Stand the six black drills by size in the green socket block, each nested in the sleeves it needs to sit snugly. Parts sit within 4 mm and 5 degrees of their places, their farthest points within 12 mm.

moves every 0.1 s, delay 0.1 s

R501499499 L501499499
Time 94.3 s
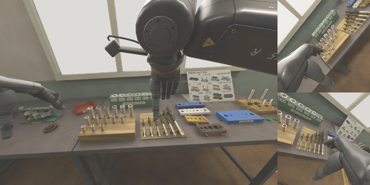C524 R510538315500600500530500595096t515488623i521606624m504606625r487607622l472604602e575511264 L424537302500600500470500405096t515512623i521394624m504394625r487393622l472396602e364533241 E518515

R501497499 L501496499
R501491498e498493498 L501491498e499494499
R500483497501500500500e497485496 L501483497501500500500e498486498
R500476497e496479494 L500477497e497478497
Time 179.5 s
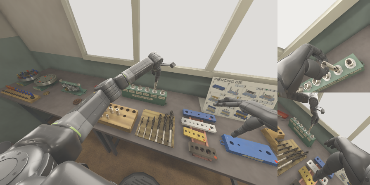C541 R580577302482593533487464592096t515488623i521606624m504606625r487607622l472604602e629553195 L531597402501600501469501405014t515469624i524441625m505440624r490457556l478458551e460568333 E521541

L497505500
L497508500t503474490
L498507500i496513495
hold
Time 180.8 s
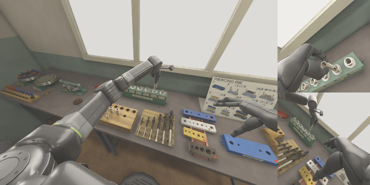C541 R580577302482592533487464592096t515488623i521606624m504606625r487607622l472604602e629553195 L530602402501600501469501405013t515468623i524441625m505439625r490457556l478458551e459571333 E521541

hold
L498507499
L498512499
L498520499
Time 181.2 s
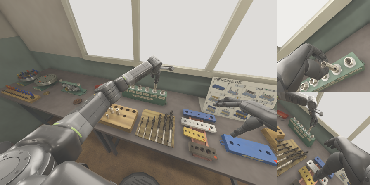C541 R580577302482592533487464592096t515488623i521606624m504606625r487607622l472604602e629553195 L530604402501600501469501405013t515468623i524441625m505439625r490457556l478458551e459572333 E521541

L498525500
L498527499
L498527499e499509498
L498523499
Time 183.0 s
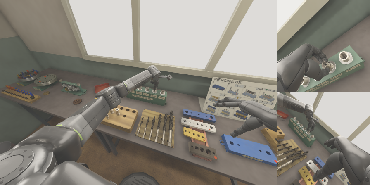C541 R580577302482593533487464592096t515488623i521606624m504606625r487607622l472604602e629553195 L530616402501600501469501405019t515472624i524438626m505437625r490457556l478458551e459577331 E521541

L486479491t500505500i500492499m501495500r500503504l500501503
L474485483t500502500i500495500r500502507l501502506
L461493476m501499500
L452501470r500501503l500500503
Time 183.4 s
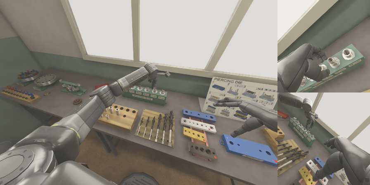C541 R580577302481592533487464592096t515488623i521606624m504606625r487607622l472604602e629553195 L521610396501600501469501405029t515475624i524431625m506432625r490460563l479461557e446579332 E521541

L449505467r500500502l500500502e441511492
L448508466r500500502l500500502
L448510466
L449511466r500500502
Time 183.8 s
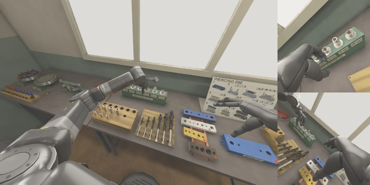C541 R580577302482592533487464592096t515488623i521606624m504606625r487607622l472604602e629553195 L502613384501600502469502405028t515475624i524431625m506432625r490460565l478461559e423583327 E521541

L449511466r500500501
L450511467
L449511467499500501500
L450511467
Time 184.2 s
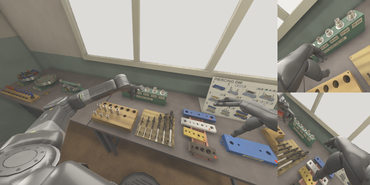C541 R580577302482592533487464592096t515488623i521606624m504606625r487607622l472604602e629553195 L481618370500600501469502405028t515475624i524431625m506432625r490460566l478461559e401583316 E521541

L450510468
L453510470
L458509473
L469507479
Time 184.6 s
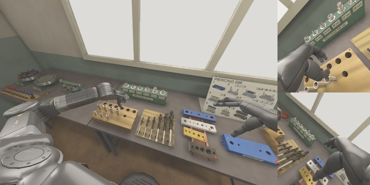C541 R580576302482592533487464592096t515488623i521606624m504606625r487607622l472604602e630553195 L463622359500600501469501405028t515475624i524431625m506432625r490460566l478461559e383574302 E521541

L480504487
L491501495499500500500
hold
hold
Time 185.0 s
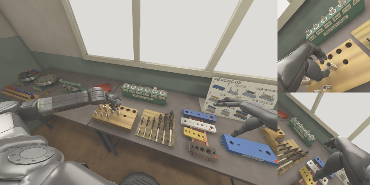C541 R580576302482592533487464592096t515488623i521606624m504606625r487607622l472604602e630553195 L457623355500600500469500405028t515475624i524431625m506432625r490460566l478461559e378569298 E521541

hold
L500500500
L500503500
L501509500
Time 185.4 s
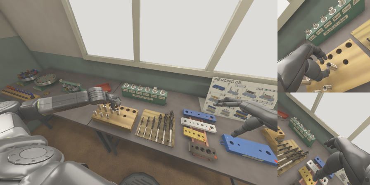C541 R580576302482593533487464592096t515488623i521606624m504606625r487607622l472604602e630553195 L457623355500600500469500405028t515475624i524431625m506432625r490460566l478461559e378569298 E521541

L501514500t500496500i500505500m500504500
L501516500
L500513500i500505500m500504500
Lt500497500i500505500m500505500
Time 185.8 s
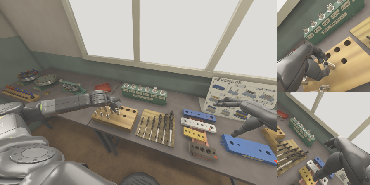C541 R580576302482593533487464592096t515488623i521606624m504606625r487607622l472604602e630553195 L458629355500600500469500405021t515472624i524436625m506435625r490460566l478461559e379571298 E521541

L500501500i500505500
Lt500497501i500506500m500505500
Lt501498499i499502499m500501499
Lt501489497i499505498m500504498r500500498l501500499
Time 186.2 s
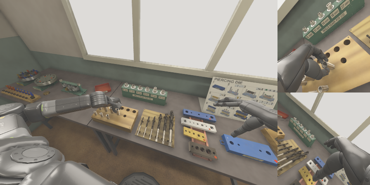C541 R580576302482592533487464592096t515488623i521606624m504606625r487607622l472604602e630553195 L458629355500600500469500405017t515472625i524440626m506439625r490460566l478461559e379571298 E521541

Lt502481494i498508497m500507497r500500497l501500497
Lt502479493i498510496m500508496
Li498511496m499510496r500500497
L501500501i498512496r500500497l501500498
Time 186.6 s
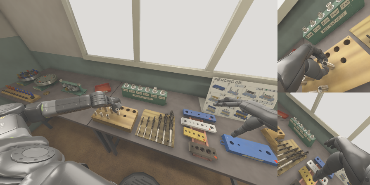C541 R580576302482593533487464592096t515488623i521606624m504606625r487607622l472604602e630553195 L458629355500600500469500405014t515469624i524439625m506439625r490460563l479460557e379571298 E521541

Ll501500498
Lr500500497l500500498
L501500500l500500498
hold
Lt502480493r500499498l500499498
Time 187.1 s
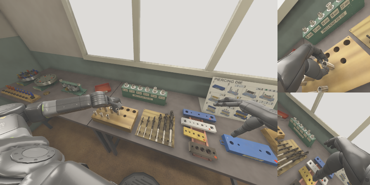C541 R580576302482593533487464592096t515488623i521606624m504606625r487607622l472604602e630553195 L458629355500600500469500405014t515469624i524440625m505440625r490460559l479460553e379572298 E521541

L500498500
L500493500
L500484501r500499498l500499499
L500469501500499500500
L501455501500497500500e499486504
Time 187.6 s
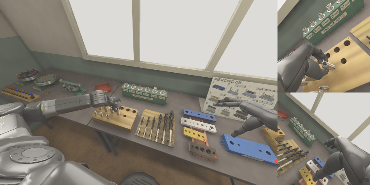C541 R580576302482593533487464592096t515488623i521606624m504606625r487607622l472604602e630553195 L458626355500600500469500405014t514469624i524440625m505440625r490459557l478459552e379570298 E521541

L505445504500496500500r499498499l500499499
L512444510500496500500
L523450520500495500500
L531460529500495500500
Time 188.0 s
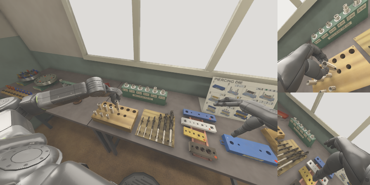C541 R580576302482592533487464592096t515488623i521606624m504606625r487607622l472604602e630553195 L461605358500600501474501403014t514469624i524440625m505440625r490457556l478458551e384569306 E521541

L538470535500495500500
L542478538500494500500
L544485539501494500500
L544489540501494500500e556499532
